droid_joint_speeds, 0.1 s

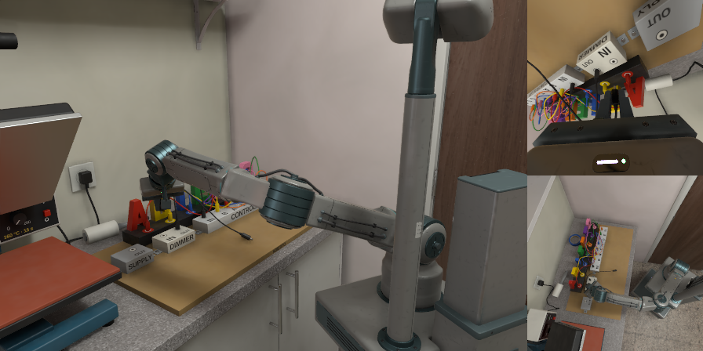R joints 83 -67 93 67 47 62 33, 483 549 155, 63 -1 -78, 0 100 -1, 12. Torso joints 490. Base. Camera -652 690 568, 89 -36 -29, -38 -92 -2

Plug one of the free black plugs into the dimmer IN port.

[0.00, -0.18, 0.14, 0.17, 0.13, -0.30, 0.00, 1.00, 0.001, 0.000, 0.000, 0.00]
